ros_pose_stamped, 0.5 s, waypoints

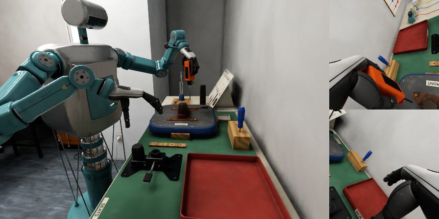R 499 -218 266, 27 19 -94, 78 54 33, 96, tips 15 -12 123, 23 106 124, 6 106 125. L 503 297 341, -1 0 -100, -87 49 0, 36, tips 15 -22 124, 22 -73 126, 4 -74 125. Base. Camera 817 -735 492, -40 86 -32, 91 40 -5
right_pose: {position: {x: 0.4993, y: -0.2184, z: 0.2662}, orientation: {x: 0.458, y: 0.873, z: 0.150, w: 0.077}}
right_gripper: {position: 0.0960}
right_thumb: {thumb_x: 0.0151, thumb_y: -0.0120, thumb_z: 0.1231}
right_index: {index_x: 0.0233, index_y: 0.1055, index_z: 0.1243}
right_middle: {middle_x: 0.0062, middle_y: 0.1063, middle_z: 0.1253}
left_pose: {position: {x: 0.5035, y: 0.2970, z: 0.3414}, orientation: {x: 0.507, y: -0.862, z: -0.001, w: 0.003}}
left_gripper: {position: 0.0361}
left_thumb: {thumb_x: 0.0153, thumb_y: -0.0222, thumb_z: 0.1243}
left_index: {index_x: 0.0216, index_y: -0.0726, index_z: 0.1257}
left_middle: {middle_x: 0.0042, middle_y: -0.0740, middle_z: 0.1248}
base: {forward: 0.0000, left: 0.0000, turn_left: 0.000}

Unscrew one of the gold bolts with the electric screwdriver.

right_pose: {position: {x: 0.4986, y: -0.2187, z: 0.2667}, orientation: {x: 0.458, y: 0.873, z: 0.151, w: 0.077}}
right_thumb: {thumb_x: 0.0150, thumb_y: -0.0120, thumb_z: 0.1231}
right_index: {index_x: 0.0227, index_y: 0.1057, index_z: 0.1243}
left_pose: {position: {x: 0.5029, y: 0.2965, z: 0.3425}, orientation: {x: 0.507, y: -0.862, z: -0.002, w: 0.003}}
left_gripper: {position: 0.0211}
left_thumb: {thumb_x: 0.0189, thumb_y: -0.0521, thumb_z: 0.1143}
left_index: {index_x: 0.0204, index_y: -0.0492, index_z: 0.1188}
left_middle: {middle_x: 0.0043, middle_y: -0.0656, middle_z: 0.1221}
base: {forward: 0.0063, left: 0.0049, turn_left: 0.271}
